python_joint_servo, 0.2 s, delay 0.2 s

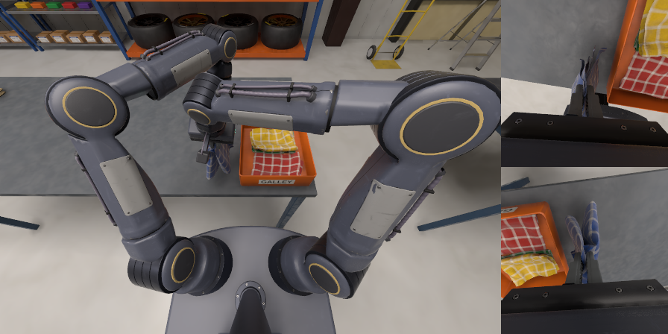R joints -36 30 27 92 -38 67 76, 377 110 1044, 30 13 -94, 1 99 14, 7. L joints -8 39 30 68 -35 103 -143, 480 108 1044, -18 14 -97, -1 -99 -14, 5. Torso joints 452. Base. Head 0 58. Camera 42 1 1451, 53 0 -85, 0 -100 0
right.servo_j([-0.626, 0.531, 0.465, 1.607, -0.666, 1.166, 1.320])
right.gripper.move(0.007)
left.servo_j([-0.132, 0.672, 0.522, 1.183, -0.608, 1.800, -2.490])
left.gripper.move(0.005)
torso.move(0.452)
base.move(0.000, 0.000, 0.000)
head.move(-0.001, 1.012)

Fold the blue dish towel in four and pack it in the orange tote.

right.servo_j([-0.625, 0.531, 0.466, 1.606, -0.665, 1.166, 1.319])
left.servo_j([-0.132, 0.673, 0.522, 1.181, -0.608, 1.800, -2.491])
left.gripper.move(0.007)
head.move(0.000, 1.011)
